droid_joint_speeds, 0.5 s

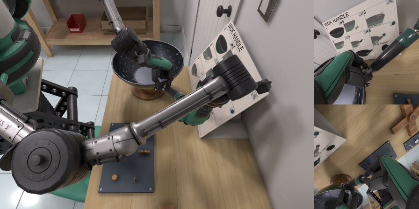R joints 70 53 -50 70 95 -110 115, 516 -301 230, -6 86 -51, -26 -51 -82, 0, tips 13 42 123, 17 47 124, 7 44 63, -10 42 56, -22 42 51. L joints 105 -1 -114 86 61 -62 112, 501 -153 153, 3 -21 -98, -99 -11 -1, 0, tips 18 -37 123, 19 -55 125, 7 -45 62, -10 -44 55, -22 -42 50. Torso joints 303. Base. Camera 341 -603 646, 17 60 -78, 96 -29 -1

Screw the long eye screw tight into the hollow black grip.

[0.00, 0.00, 0.00, 0.00, 0.00, 0.00, 0.01, 1.00, -0.004, -0.019, 0.010, -0.003, 0.019, 0.009, 0.000, 0.000, 0.001, -0.001, 0.001, 0.001, 0.000, 0.000, 0.000, 0.00, 0.00, 0.00, 0.00, 0.00, 0.00, 0.00, 1.00, 0.004, -0.023, -0.017, 0.006, 0.022, -0.019, 0.000, 0.000, 0.000, 0.000, 0.000, 0.000, 0.000, 0.000, 0.000, 0.000, 0.000, 0.000, 0.000]
